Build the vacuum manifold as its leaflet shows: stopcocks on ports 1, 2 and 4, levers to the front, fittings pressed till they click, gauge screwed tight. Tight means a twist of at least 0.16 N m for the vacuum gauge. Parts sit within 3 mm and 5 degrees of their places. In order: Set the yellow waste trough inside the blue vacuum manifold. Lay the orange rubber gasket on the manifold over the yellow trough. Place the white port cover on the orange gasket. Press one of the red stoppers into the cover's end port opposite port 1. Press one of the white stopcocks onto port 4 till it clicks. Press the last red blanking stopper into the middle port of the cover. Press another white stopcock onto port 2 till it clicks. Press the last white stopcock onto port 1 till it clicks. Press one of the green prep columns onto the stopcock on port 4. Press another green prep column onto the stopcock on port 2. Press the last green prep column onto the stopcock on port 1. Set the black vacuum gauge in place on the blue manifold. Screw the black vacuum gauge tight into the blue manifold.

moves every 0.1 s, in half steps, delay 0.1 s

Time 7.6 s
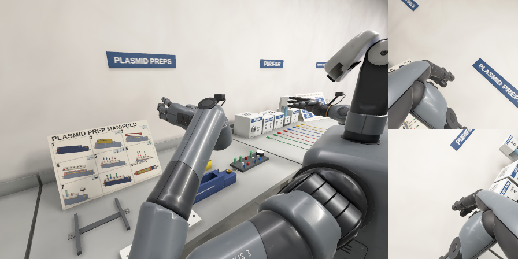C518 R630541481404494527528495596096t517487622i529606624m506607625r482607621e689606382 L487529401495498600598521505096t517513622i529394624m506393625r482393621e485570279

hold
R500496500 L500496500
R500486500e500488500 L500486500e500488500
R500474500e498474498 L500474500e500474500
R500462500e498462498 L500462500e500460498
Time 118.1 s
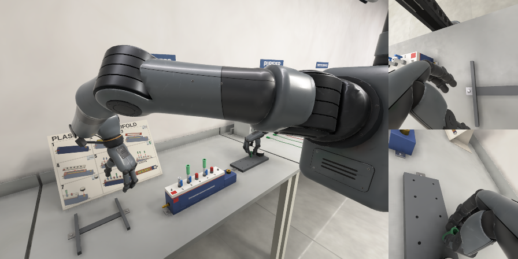C518 R581613483499600500400499507004t517537623i524557624m506558624r487540564e673527441 L429593384461590522416456531072t517498624i528409625m506409625r487459567e475506321

R500492500m500493497r500500497
R500472500
R496448499502500500500r500500497
R485422492504500501500
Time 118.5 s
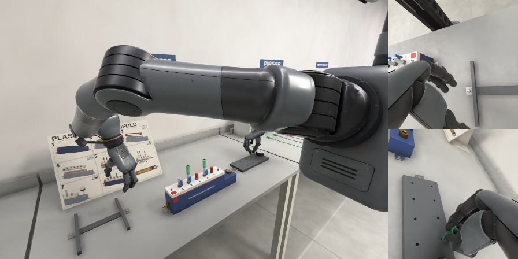C518 R580608483499600501400499507004t517537623i524557624m506557624r487540561e675525440 L429593384461590522416456531072t517498624i528409625m506409625r487459567e475506321

R471406481509500505500
R448404468518500513500t501513496i499493498m500493497r500501497e517460493
R430410455525500520500t501514495
R418422443528498527500t501516494i499492497m500492496
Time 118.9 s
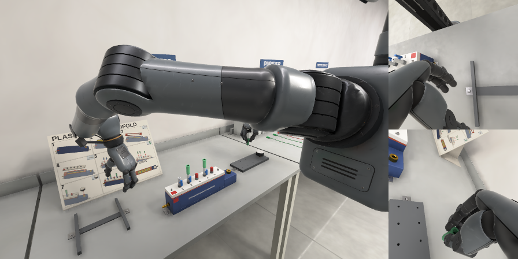C518 R570587477490599514401489506004t517537623i524556624m506557624r487541558e678517439 L429593384462590522416456531072t517498624i528409625m506409625r487459567e475506321

R411436436526498528500t502518493i499491496m500491495r500501499
R406446431520498529500
R402452428514498528500r500501499
R403460424505498521500i499492497
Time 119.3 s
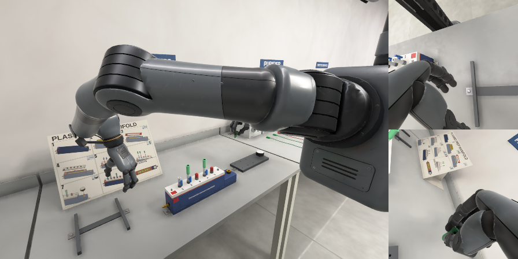C518 R549574463471591528405469502003t517537623i524556624m506557624r487542557e675528440 L429593384461590522416456531072t517498624i528409625m506409625r487459567e475506321

R401466420498498516500
R400470416494498513500
R402476412493498509500
R407480409491496509500e404540505
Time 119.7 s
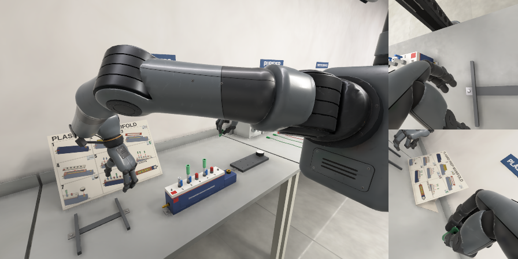C518 R527568444462589524408461502003t517537623i524556624m506557624r486542556e657541443 L429593384461590522416456531072t517498624i528409625m506409625r487459567e475506321

R411486407491496507500e403536497
R412490401490498502500e396530492
R414496400486498496500e389520485
R415502398484498485500e381494484
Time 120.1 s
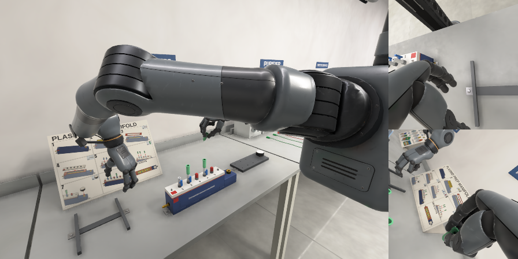C518 R508566424461591515408460504003t517537623i524556624m506557624r486542556e634547441 L429593384461590522416456531072t517498624i528409625m506409625r487459567e475506321

R417506398484498475500
R423516399483498465500
R428526402484498461500
R441538412489500464500
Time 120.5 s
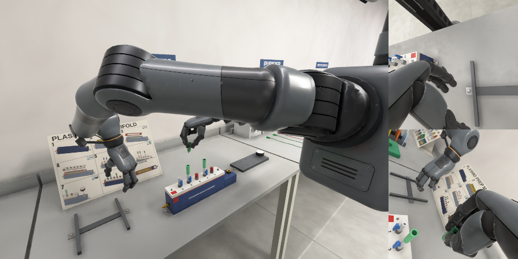C518 R491570401484599503402484506003t517537623i524556624m506557624r486542556e606540434 L429593384461590522416456531072t517498624i528409625m506409625r487459567e475506321

R455548426493500469500
R471552451497500481500t501516494
R486550475 L502498502
R497532493
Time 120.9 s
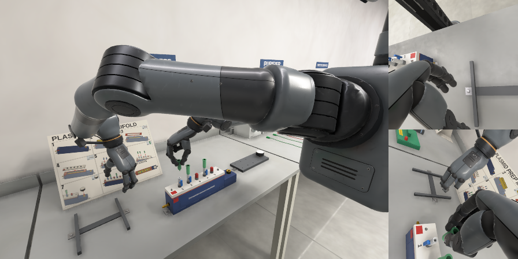C518 R484581389500600500400500506003t517537623i524556624m506557624r486542556e593539423 L429593384462590522416456531072t517498624i528409625m506409625r487459567e475506321

hold
hold
R500500500
L500500498
